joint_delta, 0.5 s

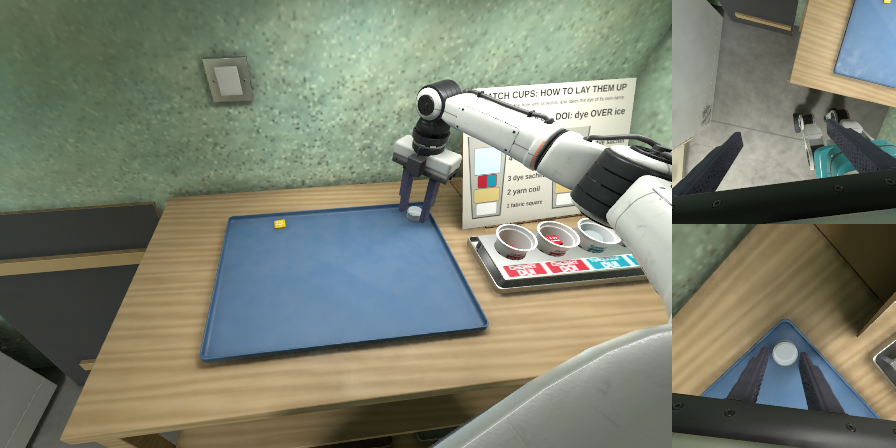R joints 69 53 -64 65 75 -92 81, 538 -457 25, 0 -1 -100, -95 -30 0, 46. L joints -8 140 42 92 -36 106 -146, 342 278 426, 0 0 -100, 0 -100 0, 128. Torso joints 377. Base. Head -28 43. Camera 143 -39 492, 65 -34 -68, -47 -88 0

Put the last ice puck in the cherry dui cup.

R500500500500500501500486 B500500500 E500500
